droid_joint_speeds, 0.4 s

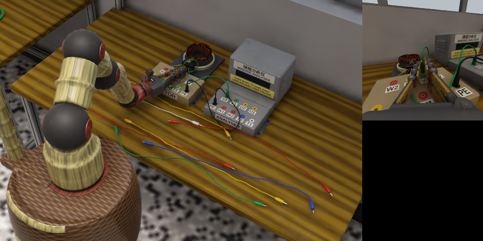R joints -24 63 74 14 -134 68 -21, 809 145 87, 95 -31 -2, -31 -95 0, 10. Torso joints 394. Base. Camera -552 -735 1511, 57 37 -73, 55 -84 1

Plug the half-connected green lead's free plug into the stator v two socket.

[0.00, 0.13, -0.15, 0.07, 0.02, -0.05, 0.03, 1.00, -0.002, 0.000, 0.000, 0.000]
